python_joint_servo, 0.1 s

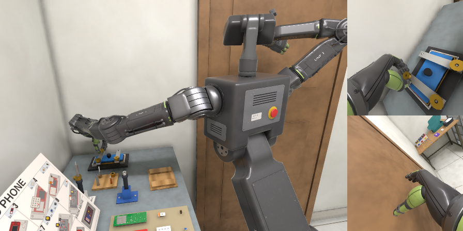R joints 34 144 30 141 -81 115 15, 217 -382 585, 82 -55 -15, -57 -80 -20, 96, tips 15 -12 123, 21 106 124, 4 106 125, -13 107 122, -28 104 102. L joints 55 55 -47 43 103 -71 -74, 540 490 61, 1 0 -100, -67 75 -1, 19, tips 15 -30 124, 24 -64 125, 6 -64 124, -10 -41 57, -22 -42 51. Torso joints 434. Base. Camera -529 609 578, 84 -45 -32, -48 -88 -2
right.servo_j([0.589, 2.514, 0.529, 2.459, -1.414, 2.008, 0.267])
right.gripper.move(0.096)
right.move_thumb(0.015, -0.012, 0.123)
right.move_index(0.021, 0.106, 0.124)
right.move_middle(0.004, 0.106, 0.125)
right.move_ring(-0.013, 0.107, 0.122)
right.move_little(-0.028, 0.104, 0.102)
left.servo_j([0.964, 0.953, -0.822, 0.748, 1.799, -1.244, -1.295])
left.gripper.move(0.019)
left.move_thumb(0.015, -0.030, 0.124)
left.move_index(0.024, -0.064, 0.125)
left.move_middle(0.006, -0.064, 0.124)
left.move_ring(-0.010, -0.041, 0.057)
left.move_little(-0.022, -0.042, 0.051)
torso.move(0.434)
base.move(0.000, 0.000, 0.000)

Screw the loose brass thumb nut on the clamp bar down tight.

right.servo_j([0.589, 2.514, 0.530, 2.456, -1.415, 2.008, 0.263])
left.servo_j([0.885, 1.059, -0.866, 0.973, 1.781, -1.036, -0.974])
left.gripper.move(0.023)
left.move_thumb(0.015, -0.028, 0.124)
left.move_index(0.024, -0.068, 0.125)
left.move_middle(0.006, -0.067, 0.124)
left.move_ring(-0.010, -0.040, 0.057)
left.move_little(-0.021, -0.041, 0.052)
torso.move(0.433)
